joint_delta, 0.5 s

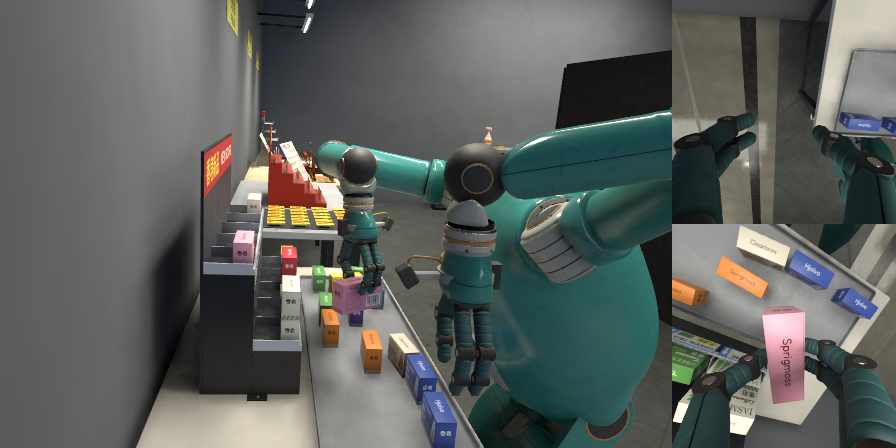R joints 115 43 -69 116 102 -87 -21, 359 14 950, -6 9 -99, -49 86 11, 32, tips 0 -24 146, 12 25 147, -12 25 146. L joints 72 136 -51 128 -59 76 -71, 303 437 992, 0 0 -100, 1 -100 0, 62, tips 0 40 145, 12 -39 146, -12 -39 146. Torso joints 411. Base. Camera 524 1018 1293, -11 -97 -21, -99 10 6

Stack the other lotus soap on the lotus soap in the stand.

R589557509388558451848485t500509497i500494499m500493498 L500500500500500500500499t500499501i500501500m500501500
